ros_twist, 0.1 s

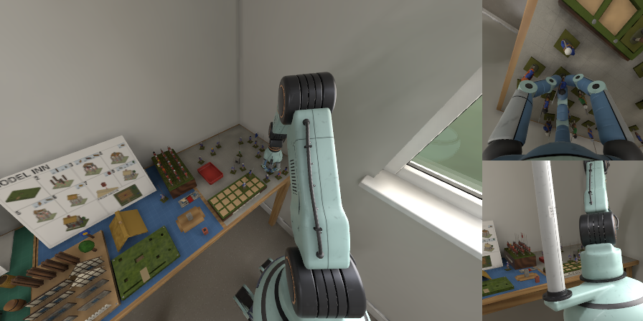R 366 -341 36, 0 1 -100, 100 3 0, 7, tips 0 -11 147, 10 7 147, -11 6 146. Base. Head -41 46. Camera 34 157 698, 53 -46 -72, -65 -76 0

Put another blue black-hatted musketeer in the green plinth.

twist: {linear: {x: 0.001, y: 0.000, z: 0.048}, angular: {x: 0.00, y: 0.00, z: 0.00}}
gripper: {position: 0.000}
thumb: {thumb_x: 0.000, thumb_y: 0.000, thumb_z: 0.000}
index: {index_x: 0.016, index_y: -0.001, index_z: 0.003}
middle: {middle_x: 0.000, middle_y: 0.000, middle_z: 0.000}
cmd_vel: {linear: {x: 0.000, y: 0.000}, angular: {z: 0.00}}
head: {pan: 0.00, tilt: 0.00}
